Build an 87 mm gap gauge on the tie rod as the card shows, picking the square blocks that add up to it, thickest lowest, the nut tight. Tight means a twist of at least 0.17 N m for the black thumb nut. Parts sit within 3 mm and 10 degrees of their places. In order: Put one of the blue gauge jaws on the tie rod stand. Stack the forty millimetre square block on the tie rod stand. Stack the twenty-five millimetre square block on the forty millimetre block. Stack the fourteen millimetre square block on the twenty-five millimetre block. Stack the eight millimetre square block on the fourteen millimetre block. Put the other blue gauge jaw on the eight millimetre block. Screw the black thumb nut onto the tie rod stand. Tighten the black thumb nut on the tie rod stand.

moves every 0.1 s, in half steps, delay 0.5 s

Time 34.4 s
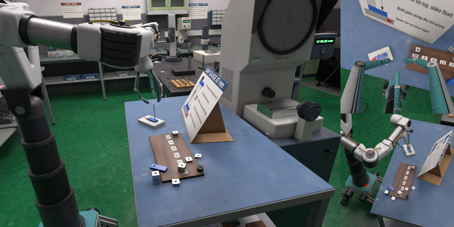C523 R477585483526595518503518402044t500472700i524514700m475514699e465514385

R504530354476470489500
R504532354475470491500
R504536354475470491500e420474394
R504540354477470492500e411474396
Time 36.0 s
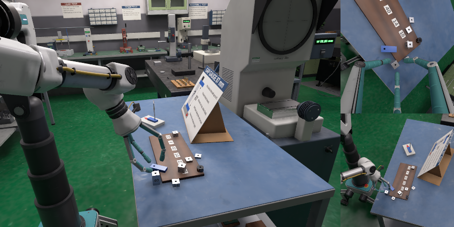C523 R482607398542591508560479423044t500472700i524514700m475514699e420505317

R497506504
R497518504
R497534504
R498544502500498500500
R500544502
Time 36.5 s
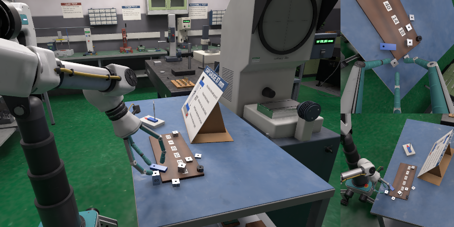C523 R482607397542591507560479423044t500472700i524514700m475514699e420505317

R500540502e509508506
R497528504
R498520502
hold
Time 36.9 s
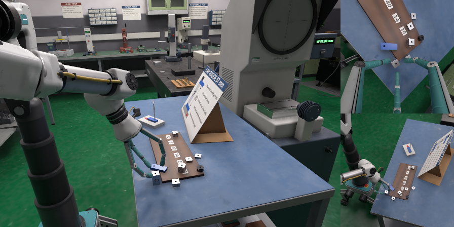C523 R482613398541591508561479423044t500472700i524514700m475514699e421507319

R498504502
hold
Rt500503500i498498500m502499500
Rt500506500i496497500m504498500
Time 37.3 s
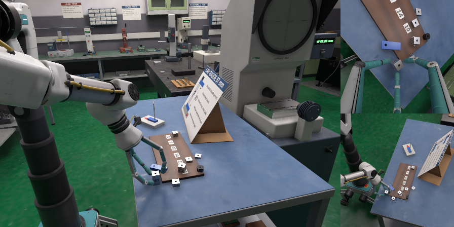C523 R482618398541591508561479424044t500472700i524514700m475514699e423508320

Ri496497500m504498500
Rt500506500i495498500m504498500
Rt500506500i495498500m504498500
Rt500506500i495498500m504498500
Rt500501500i500500499m504498500
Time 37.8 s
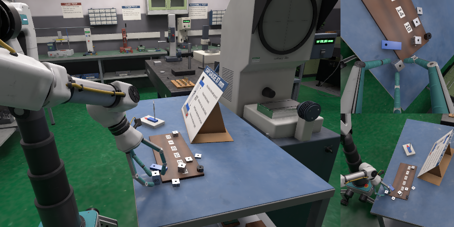C523 R482619398541591508561479424041t500474700i523513700m476513699e424509320

Rt500503499i497498499m502498499
Rt500507497i491494497m507495497
hold
Ri492495498
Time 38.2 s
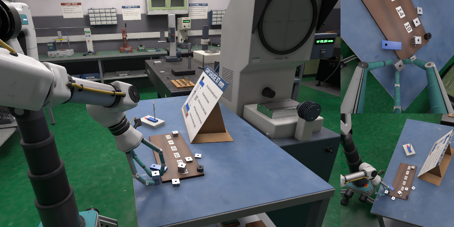C523 R482619398541591508561479424028t500481700i518511700m481511699e424509320

Ri493496498
Rt500506499
hold
hold
R498488502
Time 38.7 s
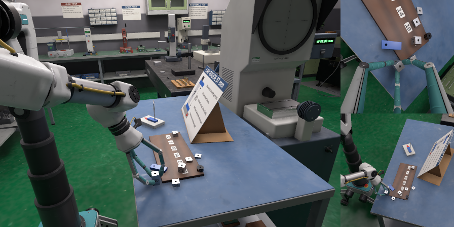C523 R482619398541591508561479424025t500483699i517510699m482510699e424509320

R498478502
R498456502
R497434504
R497402508i496497498
R496378520500498500500t500507498i495497498m508494497
R495384558498492500500t500508498i494496498m510493497
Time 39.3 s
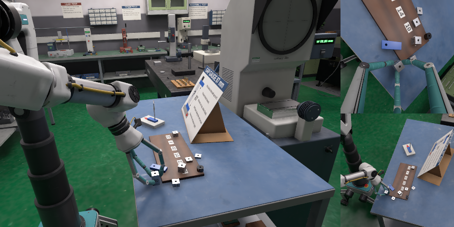C523 R482618398541591508561479424024t500483699i516509699m482510699e423508320

R494404601496484501500t500508497i493496497e561478535
R494430635493478503500
R493444651493476503500i493496498
R490454655496474501500m511492496
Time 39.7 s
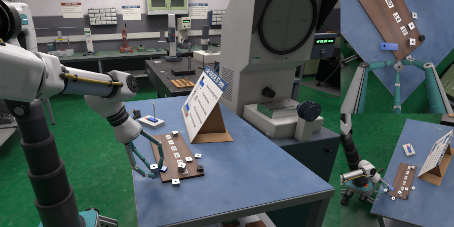C523 R482607398542591508561479424024t500483699i515509699m482511699e420504317

R490458657498474500500
R490464657500472500500e592496610
R490468657502472498500e582494608
R490472657504472499500e571498613
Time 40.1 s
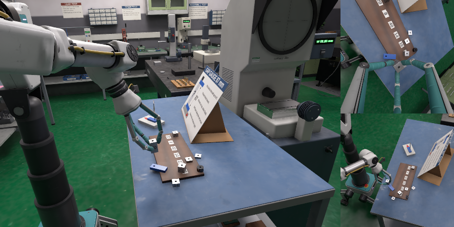C523 R481591414540591510568478430023t500483699i515509698m482510699e434501327

R489474659504472499500e564498617
R489478659504472499500
R489484661504474499500
R491490661502476500500
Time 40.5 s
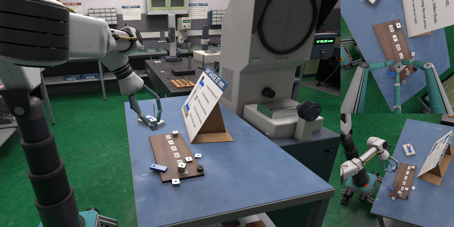C523 R480585444537592515579477443023t500483699i515509699m483510699e452501347

R489496659502476502500
R491498649502478502500
R492498633502480500500
R493498602502486500500
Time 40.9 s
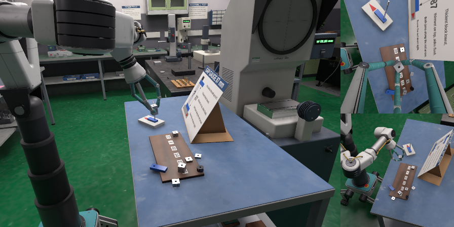C523 R478581471535591523587478456023t500483699i515509699m483510699e462501368

R493498572502490500500i494496498m511491496
R495498540
hold
R497496506502498498500
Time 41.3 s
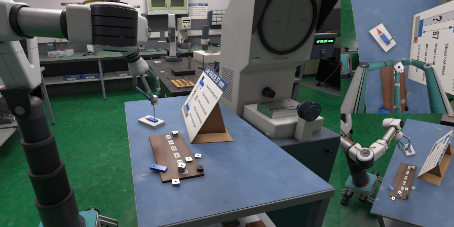C523 R477581494530592526592479466023t500483699i515509699m483510699e467503390

hold
Rt499508498i495496498
R496498501500500500500
R496498501
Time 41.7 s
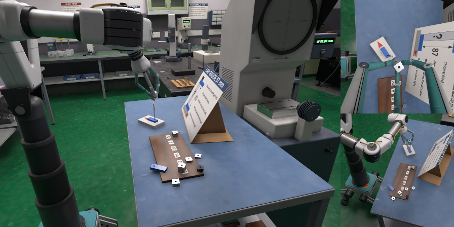C523 R477581506528592529594480471023t500483699i515509699m482510699e468504398

hold
R496498499
hold
hold
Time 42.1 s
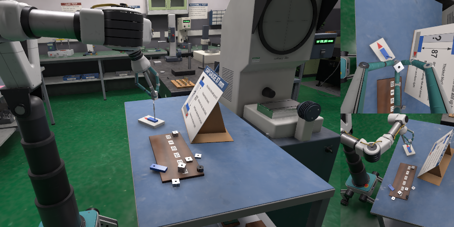C523 R477581506529591530594480472024t500483699i515509699m483510699e468504398

hold
hold
R494500513494500501500
R491502525490500500500
R490504533487500502500
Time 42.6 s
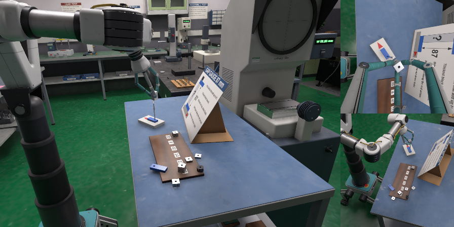C523 R476581506529591530594480472024t500483699i515509699m483510699e468504398

R490506535488502500500
R491506525492502501500
R494506513
R497506506498500500500
R496508501t499508498i496497499m510491496
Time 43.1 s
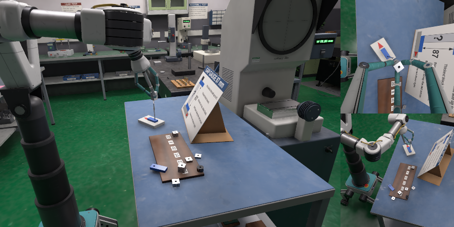C523 R476582508528592526594479473024t500483699i515509699m483510699e468504403

R496508501
R498508502
hold
hold
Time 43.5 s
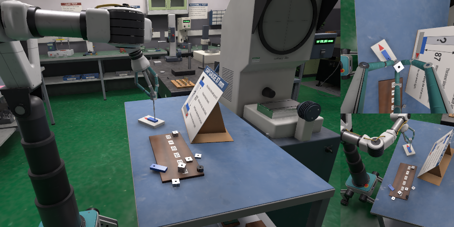C523 R475584512528594522594478473024t500483699i515509699m483510699e467504408

hold
R499500504499500504500
R499496504501498508500
R501496504501498508500
